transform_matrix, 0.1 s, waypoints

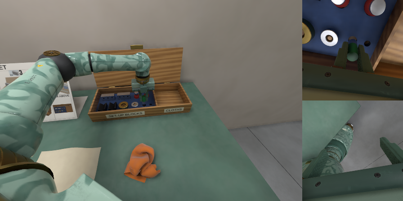R 298 -285 1107, 0 0 -100, 0 -100 0, 110. L 547 270 933, -1 0 -100, 55 -84 0, 20. Base. Head 26 43. Camera 154 36 1345, 66 32 -68, 43 -90 0
right matrix: 1.000 -0.001 -0.001 0.298 -0.001 -1.000 0.000 -0.285 -0.001 0.000 -1.000 1.107; gripper: 0.110
left matrix: 0.838 0.546 -0.009 0.547 0.546 -0.838 -0.001 0.270 -0.008 -0.004 -1.000 0.933; gripper: 0.020
base: 0.000 0.000 0.000
head: 0.449 0.750

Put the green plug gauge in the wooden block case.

right matrix: 1.000 -0.001 -0.001 0.297 -0.001 -1.000 0.000 -0.285 -0.001 0.000 -1.000 1.108
left matrix: 0.838 0.546 -0.009 0.547 0.546 -0.838 -0.001 0.270 -0.008 -0.004 -1.000 0.927; gripper: 0.000
base: 0.000 0.001 0.000
head: 0.446 0.749
